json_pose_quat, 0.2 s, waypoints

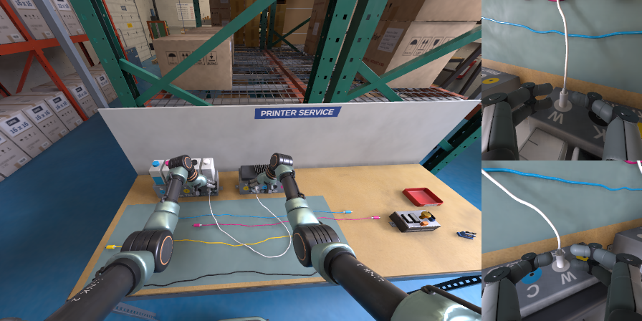R 639 -118 927, 10 35 -93, 3 93 36, 24, tips 0 -21 129, 12 20 130, -12 20 130. L 640 123 928, 7 -35 -93, -3 93 -36, 24, tips 0 21 130, 12 -20 130, -12 -20 131. Base. Camera 141 -5 1588, 74 -5 -67, -6 -100 0
{"right": {"position": [0.639, -0.118, 0.927], "rotation": [0.049, 0.022, 0.982, 0.181], "gripper": 0.024, "thumb": [0.000, -0.021, 0.129], "index": [0.012, 0.020, 0.130], "middle": [-0.012, 0.020, 0.130]}, "left": {"position": [0.640, 0.123, 0.928], "rotation": [0.032, -0.019, 0.983, -0.181], "gripper": 0.024, "thumb": [0.000, 0.021, 0.130], "index": [0.012, -0.020, 0.130], "middle": [-0.012, -0.020, 0.131]}, "base": [0.000, 0.000, 0.000]}

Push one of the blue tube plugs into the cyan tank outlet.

{"right": {"position": [0.617, -0.146, 0.937], "rotation": [0.049, 0.070, 0.982, 0.170], "gripper": 0.023}, "left": {"position": [0.621, 0.134, 0.943], "rotation": [0.033, -0.068, 0.983, -0.170], "gripper": 0.023, "thumb": [0.000, 0.022, 0.130], "middle": [-0.012, -0.019, 0.130]}}
